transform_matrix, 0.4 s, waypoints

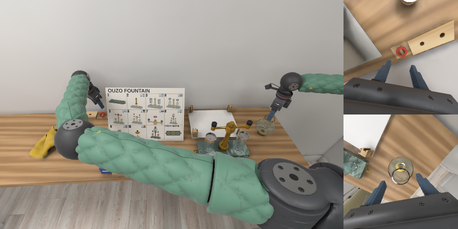R 644 -31 160, 0 0 -100, 80 -60 0, 80. L 692 968 104, 19 -12 -98, 53 85 0, 51. Base. Camera -89 486 816, 72 3 -69, 7 -100 2
right matrix: 0.602 0.799 -0.002 0.644 0.799 -0.602 -0.001 -0.031 -0.002 0.000 -1.000 0.160; gripper: 0.080
left matrix: -0.825 0.534 0.187 0.692 0.520 0.846 -0.118 0.968 -0.221 0.000 -0.975 0.104; gripper: 0.051
base: 0.000 0.000 0.000

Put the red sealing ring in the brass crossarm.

right matrix: 0.602 0.799 -0.002 0.644 0.799 -0.602 -0.001 -0.031 -0.002 -0.001 -1.000 0.161
left matrix: -0.778 0.601 0.184 0.690 0.586 0.799 -0.135 0.968 -0.228 0.003 -0.974 0.036
